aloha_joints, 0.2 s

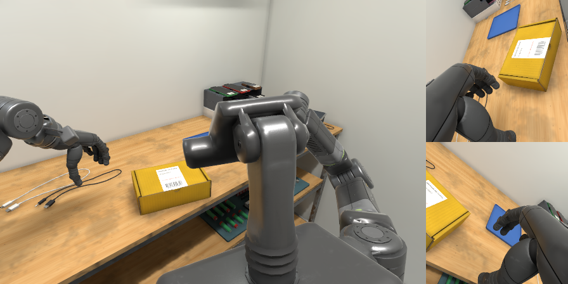R joints 89 46 -32 122 63 -100 40, 517 -196 1004, 25 6 -97, 93 25 26, 70, tips 15 4 124, 24 89 125, 7 89 125, -10 40 66, -21 39 59. L joints 128 61 -82 102 108 -73 1, 519 220 1015, 7 -6 -100, -70 71 -9, 70, tips 15 -4 124, 21 -89 125, 4 -89 125, -12 -90 122, -27 -91 109. Torso joints 132. Base. Camera -82 164 1384, 80 -36 -47, -40 -92 3
[2.233, 1.064, -1.436, 1.786, 1.884, -1.267, 0.012, 0.73, 0.015, -0.004, 0.124, 0.021, -0.089, 0.125, 0.004, -0.089, 0.125, -0.012, -0.090, 0.122, -0.027, -0.091, 0.109, 1.554, 0.810, -0.564, 2.134, 1.101, -1.746, 0.699, 0.73, 0.015, 0.004, 0.124, 0.024, 0.089, 0.125, 0.007, 0.089, 0.125, -0.010, 0.040, 0.066, -0.021, 0.039, 0.059, 0.132, 0.000, 0.000, 0.000]

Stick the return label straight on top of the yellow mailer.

done
